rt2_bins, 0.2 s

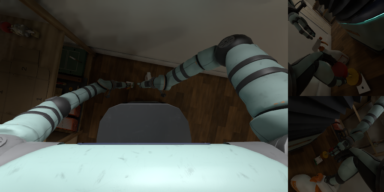R 355 -10 302, 18 -2 -98, -10 99 -3, 54, tips 12 6 104, 18 73 105, 3 73 105. L 353 147 190, 8 -10 -99, -12 99 -11, 44, tips 13 -11 104, 18 -68 105, 4 -68 105. Base. Head 0 62. Camera 285 1 1034, -1 0 -100, 0 -100 0

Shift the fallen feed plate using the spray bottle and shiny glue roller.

0 138 121 135 129 136 123 83 128 128 129 128 128 128 128 128 128 128 128 128 128 128 128 165 128 128 128 128 128 128 128 128 128 128 128 128 128 128
